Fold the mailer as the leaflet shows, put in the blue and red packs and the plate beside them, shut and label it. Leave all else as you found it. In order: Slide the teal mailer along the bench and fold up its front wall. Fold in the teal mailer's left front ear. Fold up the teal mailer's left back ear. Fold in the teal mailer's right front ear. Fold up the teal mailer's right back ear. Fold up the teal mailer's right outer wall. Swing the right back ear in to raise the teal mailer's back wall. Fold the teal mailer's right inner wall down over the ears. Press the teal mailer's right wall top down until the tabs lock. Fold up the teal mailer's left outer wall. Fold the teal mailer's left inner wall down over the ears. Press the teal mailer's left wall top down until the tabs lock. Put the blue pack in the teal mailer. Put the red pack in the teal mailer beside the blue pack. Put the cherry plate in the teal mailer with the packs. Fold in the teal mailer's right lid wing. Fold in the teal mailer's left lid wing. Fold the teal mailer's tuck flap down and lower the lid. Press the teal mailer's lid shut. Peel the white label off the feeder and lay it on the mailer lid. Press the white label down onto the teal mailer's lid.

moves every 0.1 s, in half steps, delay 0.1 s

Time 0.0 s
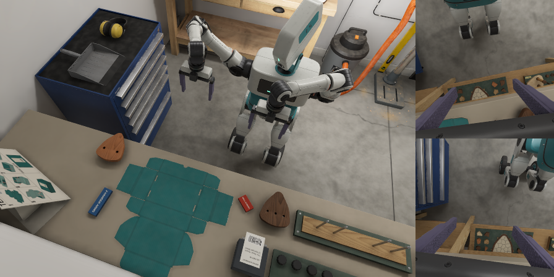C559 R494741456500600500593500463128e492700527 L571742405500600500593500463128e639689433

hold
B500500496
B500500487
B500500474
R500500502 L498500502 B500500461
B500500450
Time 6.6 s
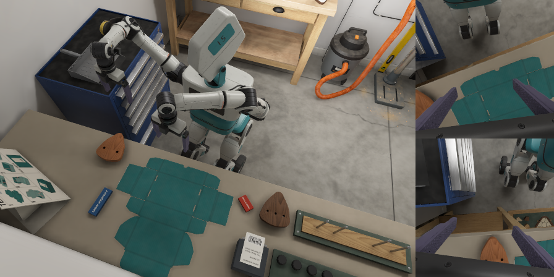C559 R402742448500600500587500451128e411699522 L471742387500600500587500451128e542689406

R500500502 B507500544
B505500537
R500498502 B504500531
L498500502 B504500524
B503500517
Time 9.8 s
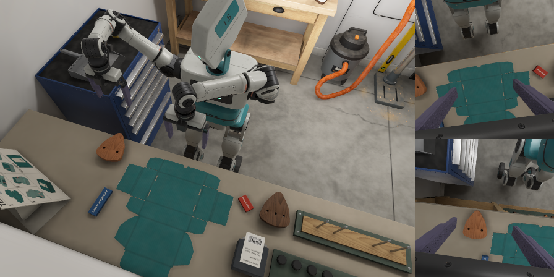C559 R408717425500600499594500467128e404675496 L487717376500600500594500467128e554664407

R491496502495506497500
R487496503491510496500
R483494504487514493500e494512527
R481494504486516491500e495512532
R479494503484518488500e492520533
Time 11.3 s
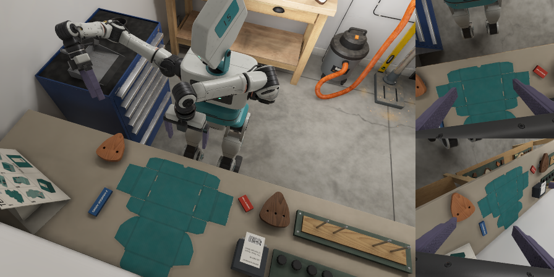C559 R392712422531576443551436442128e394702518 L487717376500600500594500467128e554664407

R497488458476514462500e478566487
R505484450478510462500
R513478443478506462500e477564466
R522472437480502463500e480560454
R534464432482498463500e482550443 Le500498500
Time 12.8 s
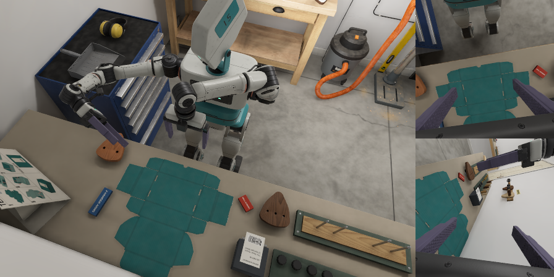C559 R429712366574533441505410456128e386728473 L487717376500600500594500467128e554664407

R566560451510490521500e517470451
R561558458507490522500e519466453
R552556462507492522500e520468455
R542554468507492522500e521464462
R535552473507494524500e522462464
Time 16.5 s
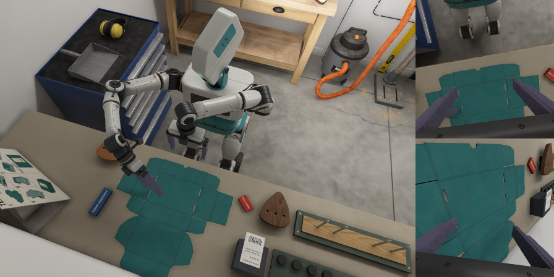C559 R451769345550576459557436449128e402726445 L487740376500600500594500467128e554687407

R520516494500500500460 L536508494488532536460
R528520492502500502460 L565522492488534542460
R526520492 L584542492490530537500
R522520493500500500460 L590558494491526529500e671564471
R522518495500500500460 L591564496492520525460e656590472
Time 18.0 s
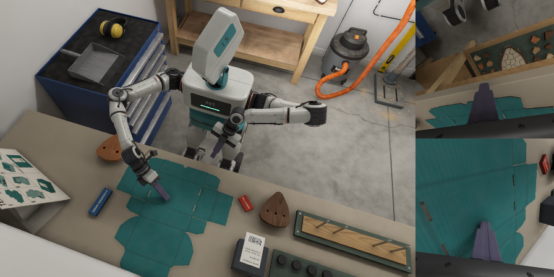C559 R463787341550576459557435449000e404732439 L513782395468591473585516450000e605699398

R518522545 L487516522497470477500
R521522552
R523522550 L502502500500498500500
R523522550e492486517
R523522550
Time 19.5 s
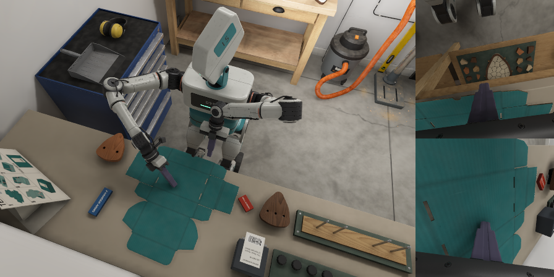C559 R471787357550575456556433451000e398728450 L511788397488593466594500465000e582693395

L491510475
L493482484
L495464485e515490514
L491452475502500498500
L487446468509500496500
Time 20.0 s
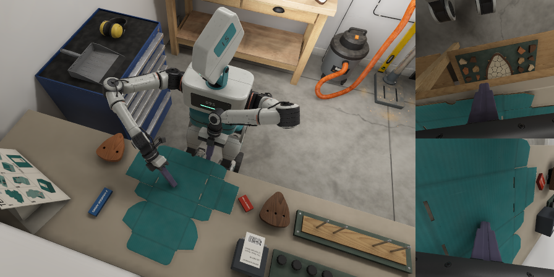C559 R471787357550574456556433451000e397728450 L509791392488594467594500465000e582696393

R504538511 L479446456517500496500
L476454443522500495500
L476468435524500495500
L474482433523500499500
L476500435524500503500e486536472
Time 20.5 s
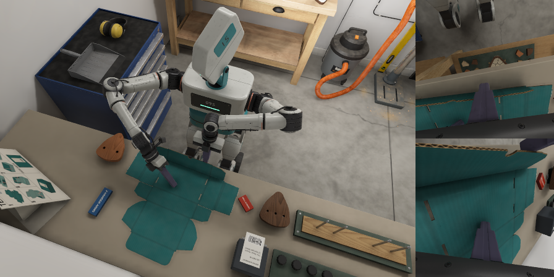C559 R470787357550574456555433451000e398728450 L505778381493598484594501465000e584700389

L479514440523502505500e486540472
L480524450519502508500e492540474
L486530464514500509500e501534478
L491530475506500508500
L494530480501500506500
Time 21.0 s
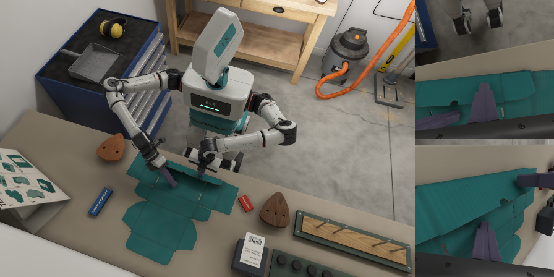C559 R470787357550574456555433451000e398728450 L500781369488599505593513465000e581710382

L494532480
L494532482
hold
L495528485
hold
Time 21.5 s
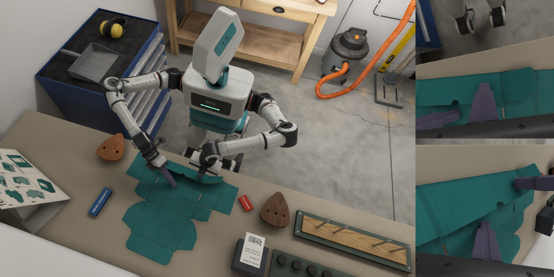C559 R471787357550574455556433451000e398728450 L500782368485599506592516465000e582712381

hold
hold
hold
hold
hold
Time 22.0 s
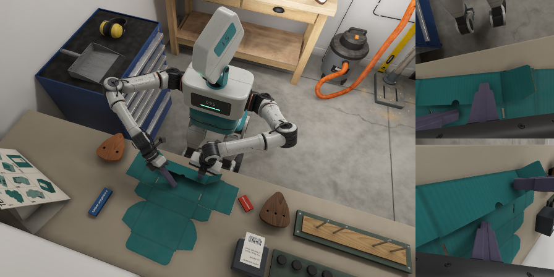C559 R471787357550574455556433451000e398728450 L500783368485599505592516465000e582712381

hold
hold
hold
hold
hold
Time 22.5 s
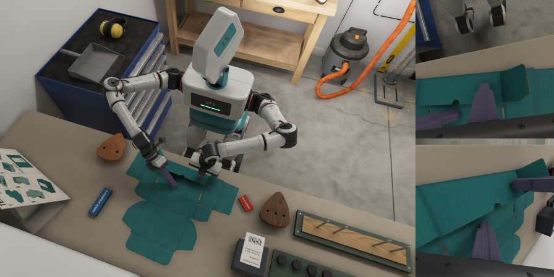C559 R471787357550574456556433451000e398728450 L500783367485599505592516465000e582713381

hold
hold
hold
L502496500502502502500
L508476512503502507500
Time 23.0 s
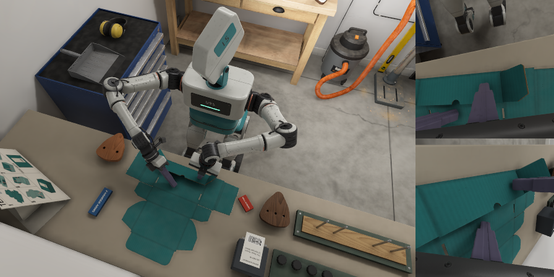C559 R471787357550575456556433451000e398728450 L499783367485599505592516465000e582713381

L514466530504502509500
L519466543504502509500
L522482556503500507500e547490517
L530498558503500507500e551494518
L556508541502500502500e565504519
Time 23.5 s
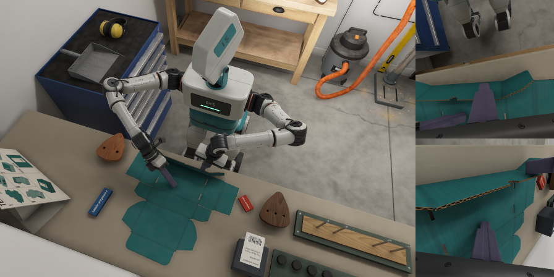C559 R471787357550574456556433451000e397728450 L504776377478597508591523464000e592711384

L583510521501500496500e577512524
L596510511499500494500e580518528
L590510508499500494500e573520529
L556508505
L518504500501502496500
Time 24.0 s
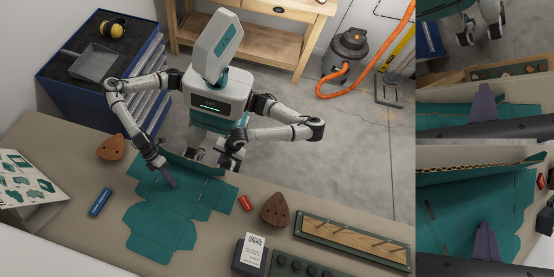C559 R471787357550574456556433451000e397728450 L525778384479598507591522465000e613714391

hold
hold
hold
hold
L499502496
L499502494
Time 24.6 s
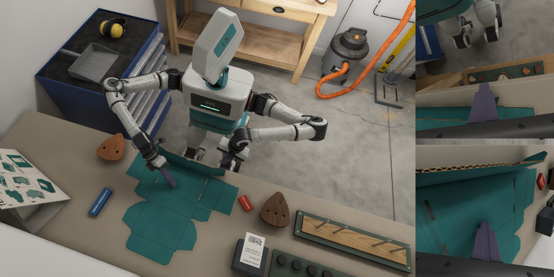C559 R471787357550574456556433451000e397728450 L527778384481598507591521464000e614715391

hold
hold
hold
R504538511 L473506457
R504540511 L455512420
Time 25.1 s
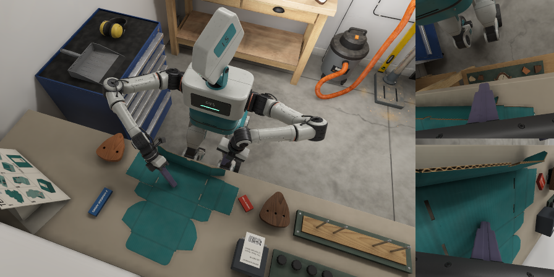C559 R471787357550574456556433451000e397728450 L527779383481598507591521464000e614715391

L473518418
L501516431e486508489
L488514444
L457510455
L426512457
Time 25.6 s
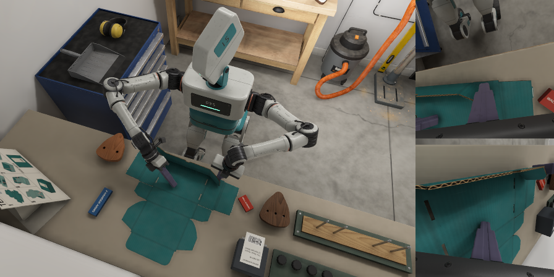C559 R471787357550574456556433451000e397729450 L520782364481598508591521464000e605717385

L409514459
L420514492
L442510530e459488499
L465508545
L481508541
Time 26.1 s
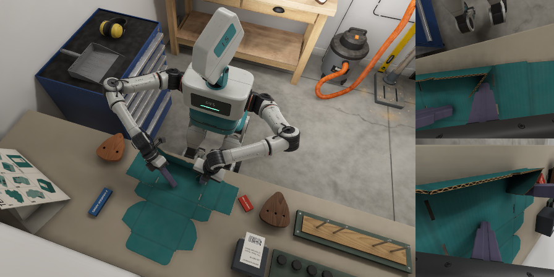C559 R471787357550574456556433451000e397729450 L502784362481598508591520464000e586716380

L493506523
L498504508
L500504500
L499506494
L506510475
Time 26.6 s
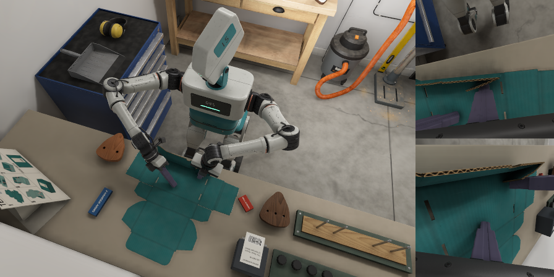C559 R471787357550574456556433451000e397729450 L499785368481598507591521464000e585715380

L514512454
L526508447499500496500
L537504453498500491500
L551498481496500491500
L562492500494500488500e533480516
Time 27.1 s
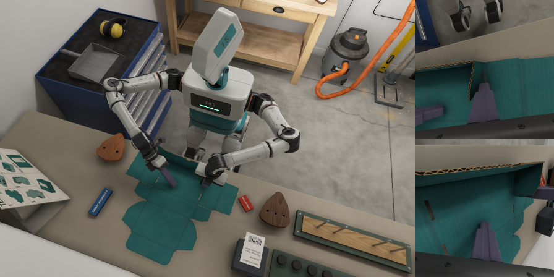C559 R471787357550574456556433451000e397729450 L506787358484599506592517464000e586718379

L548490468495500487500
L526490422495500485500
L516494401496500483500
L517494399493500484500
L514498401
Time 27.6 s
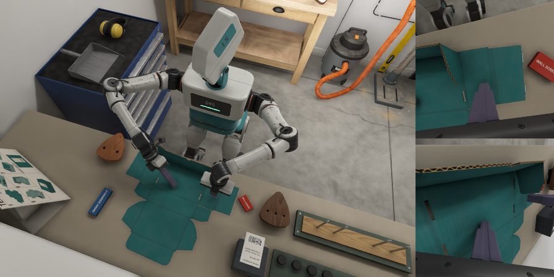C559 R471787357550574456556433451000e397729450 L516784342498600502593503463000e584716379

L511506408
L499516422
L489520440
L489516467
L493508486
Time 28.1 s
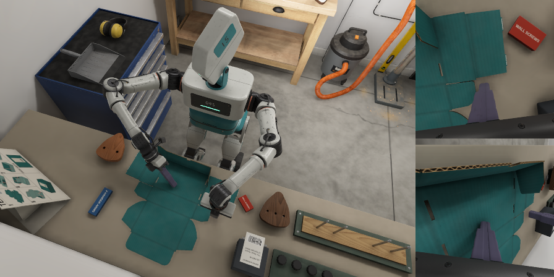C559 R471787357550574456556433451000e397729450 L517786322500600501593500463000e570723376

hold
L498502498
L498504498
R504542511 L496516499
L491526502e497502497
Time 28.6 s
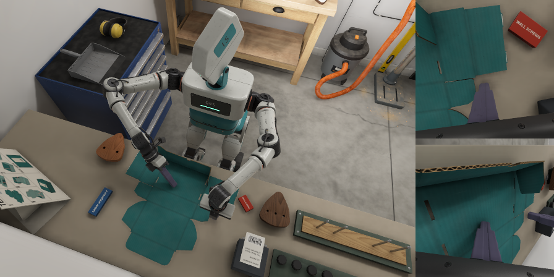C559 R471787357550574456556433451000e397729450 L517786321500600500593500463000e568724376

L489520502
L487508501
L483506504
L483504504
L487502503
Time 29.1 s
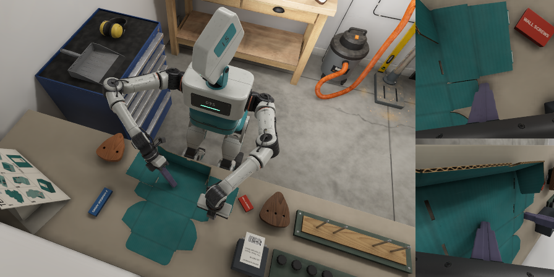C559 R471787357550574456556433451000e397729450 L514789323500600499593500463000e567724376

L492498500
L492490500
L489482502
L485476503
L481470504
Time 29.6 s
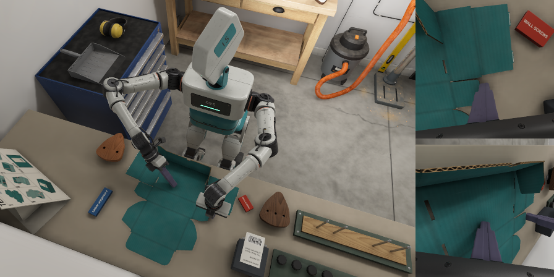C559 R471787357550574456556433451000e397729450 L513786323501600499593499463000e566724376

L474466508
L465468510
L456472515
L449478517
L440490519495502505500
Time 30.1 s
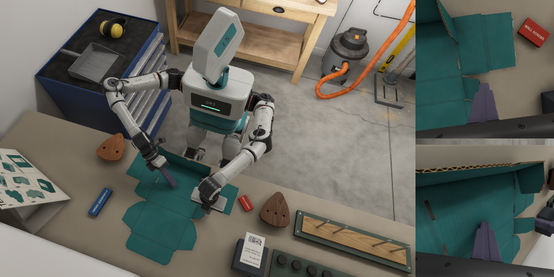C559 R471787357550574456556433451000e397729450 L508776325501600499593499464000e559720379

L439502517486500507500
L441506515481500510500
L439520515481500510500
L445534514482500508500e507488504
L457542511484500509500e508490502
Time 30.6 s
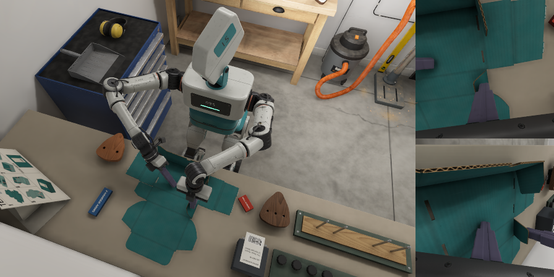C559 R471787357550574456556433451000e397729450 L493777330495599486593499463000e558717381

L472542504486500507500
L484538500488500506500
L492528498
L497512497
L497472497500500502500
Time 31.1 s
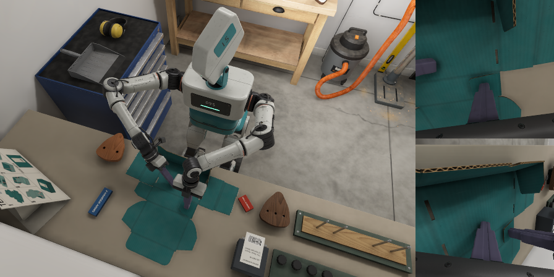C559 R471787357550574456556433451000e397729450 L486786332490596474593500464000e561716381

L493442503499500506500
L488458524509502523500
L484496545521502542500
L483516556526502549500
L480516559527502551500
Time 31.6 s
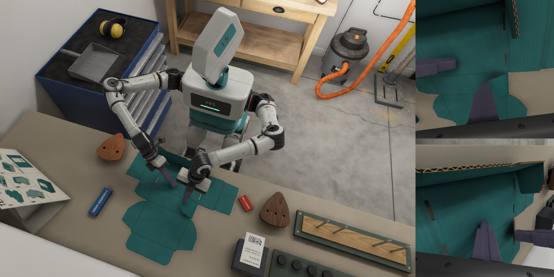C559 R471787357550574456556433451000e397729450 L483779339469593482590523464000e571715380

L480512561527502551500e597554487
L486508554526502549500e587552495
L491504531516502530500e550538497
Le516514500
L498504500502500500500
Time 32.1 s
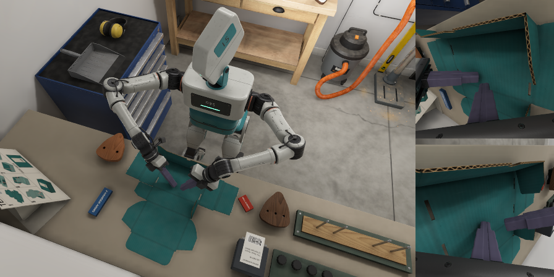C559 R471787357550574456556433451000e397729450 L479780353436577499573561471000e593727377

hold
hold
hold
hold
L501530496
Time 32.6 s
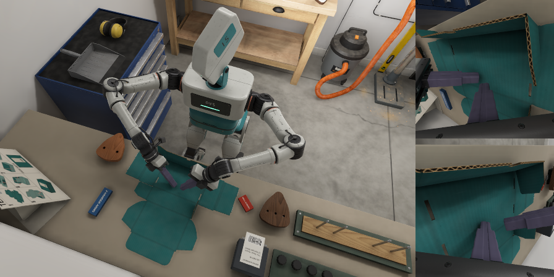C559 R471787357550574456556433451000e397729450 L479781353436577500573561471000e594727377

R504538509 L501554496
R502520502512506503500 L501552496
R498492502511510505500 L498534498
R490456526510504510500e507456516 L500532498
R482422560507494516500e499444543 L500532498
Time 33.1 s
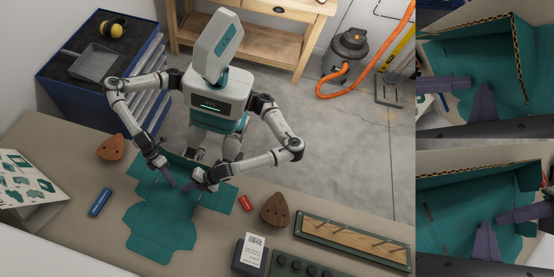C559 R470785358547577457555437446000e399726450 L480787352434576500572563471000e594730376

R478418587507488516500e488454561
R477432601509486516500e485468566
R473448611511484517500e485476566
R471462619514482520500
R468486622517476524500
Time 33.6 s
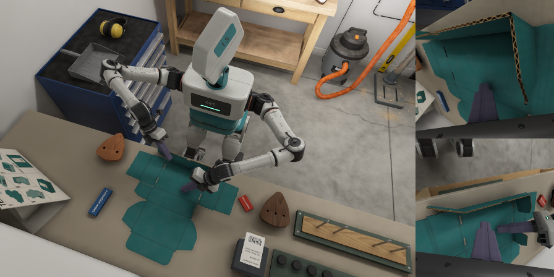C559 R464766385538587467570450449000e396716466 L480787352434575500572563471000e595731376

R467516620521472527500
R471560600524470530500e496500516
R475588572524470528500e502500490
R485564538516482518500
R493524511507494506500
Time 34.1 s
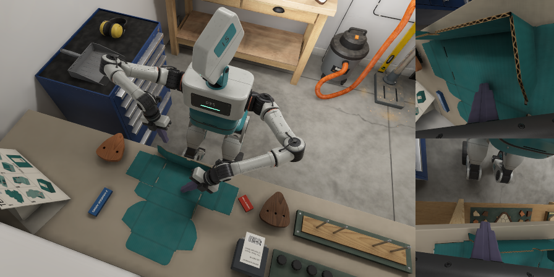C559 R457777411520598491590478463000e393715473 L480787352434575500572563471000e595731376

hold
hold
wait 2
R499504496
R497504493
hold
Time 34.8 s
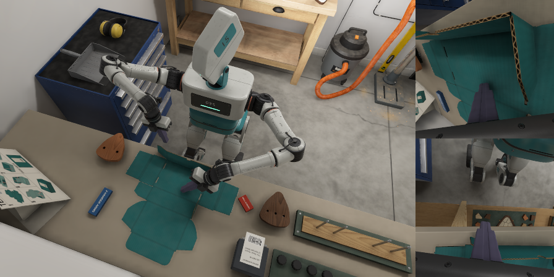C559 R457778412519598492591480464000e394716472 L480787352434575500572563471000e595731376

hold
hold
R490508453 L498534498
R477512411 L498538498
R460516421e510504463
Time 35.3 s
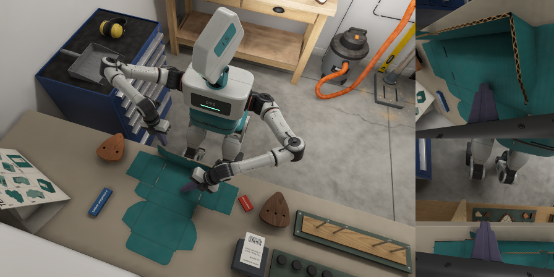C559 R455779405519598493591480464000e394716470 L480787352434575500572563471000e595731376

R452516450
R470514450
R500512436
R523512415
R537514408
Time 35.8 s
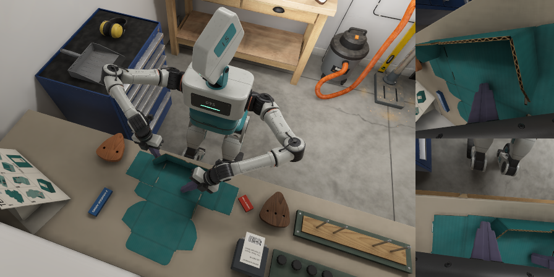C559 R449782391519598493591480464000e397717459 L480787352434575500572563471000e595731376

R553514438e544490440
R562512479e532484468
R554508506
R540508515
R522506513
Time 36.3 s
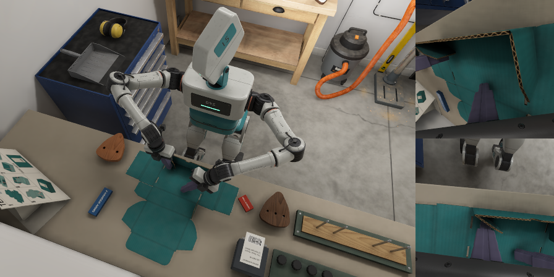C559 R464785380519598493591480464000e407715445 L480787352434575500572563471000e595731376

R507506504
R500506498
R495508495
R477510485
R457512474
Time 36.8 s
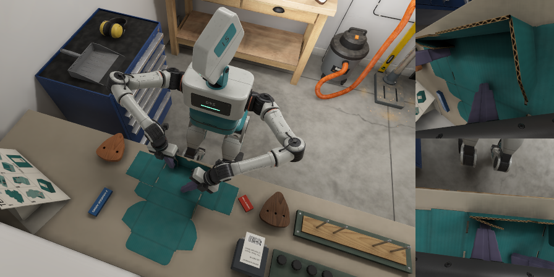C559 R466786381519598492591480464000e407714445 L480787352434575500572563471000e595731376

R444510477502500502500
R441506491503500507500
R448498521504500511500
R456492541505500513500e489482532
R443492508507500514500e502484509
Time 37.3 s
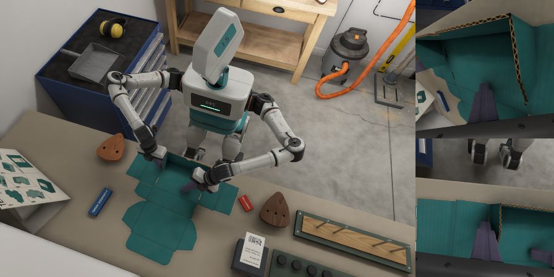C559 R452786381513599494592486464000e404717448 L480787352434575500572563471000e595731376

R427492461507500514500e517496477
R418494438507500516500e527502461
R418494436507500514500e532506456
R422500437504500509500
R428508439
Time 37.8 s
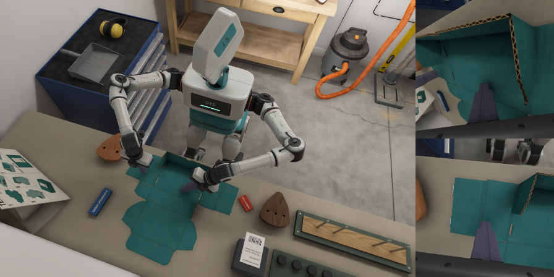C559 R434783373501600500593499463000e408716443 L480787352434575500572563471000e595731376

R446518441
R467522447
R485516466
R495508485
hold
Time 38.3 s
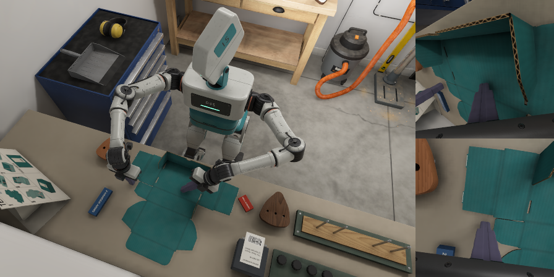C559 R422786359500600500593500463000e414722434 L480787352434575500572563471000e595731376

hold
hold
hold
R497506497
hold
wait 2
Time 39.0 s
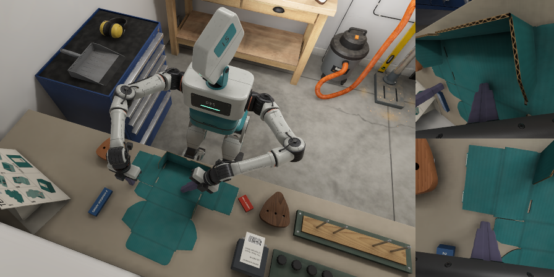C559 R421786359499600500593500463000e414722434 L480787352434575500572563471000e595731376

R501518494
R506528493
R510522492
R510510492
R515508489
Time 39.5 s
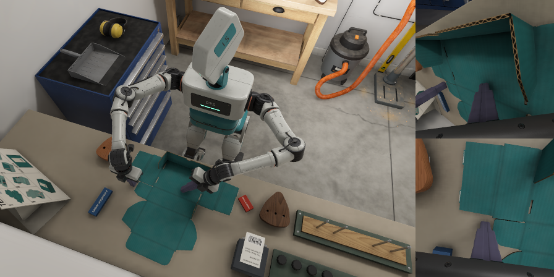C559 R422789359499600500593501463000e415723433 L480787352434575500572563471000e595731376

R517508489
R512504491
R508500494
R508492494
R508484494
